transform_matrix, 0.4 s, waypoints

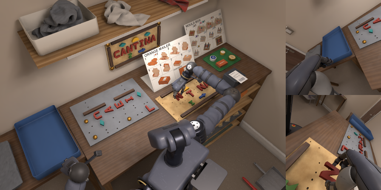R 358 -499 79, 0 -1 -100, 22 98 -1, 26, tips 15 19 124, 15 74 125, 7 45 63, -10 42 56, -22 42 51. L 360 300 253, 0 0 -100, -100 0 0, 96, tips 15 12 123, 21 -106 124, 4 -106 125, -13 -107 122, -28 -104 102. Base. Camera -139 368 1246, 45 -46 -76, -74 -67 -3
right matrix: -0.976 0.217 0.000 0.358 0.217 0.976 -0.012 -0.499 -0.003 -0.012 -1.000 0.079; gripper: 0.026; thumb: 0.015 0.019 0.124; index: 0.015 0.074 0.125; middle: 0.007 0.045 0.063; ring: -0.010 0.042 0.056; little: -0.022 0.042 0.051
left matrix: -0.003 -1.000 -0.002 0.360 -1.000 0.003 -0.002 0.300 0.002 0.002 -1.000 0.253; gripper: 0.096; thumb: 0.015 0.012 0.123; index: 0.021 -0.106 0.124; middle: 0.004 -0.106 0.125; ring: -0.013 -0.107 0.122; little: -0.028 -0.104 0.102
base: 0.000 0.000 0.000

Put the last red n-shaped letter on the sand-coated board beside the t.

right matrix: -0.978 0.208 0.002 0.332 0.208 0.978 -0.012 -0.560 -0.004 -0.011 -1.000 0.058; gripper: 0.011; thumb: 0.016 0.035 0.121; index: 0.017 0.059 0.122; ring: -0.011 0.043 0.056
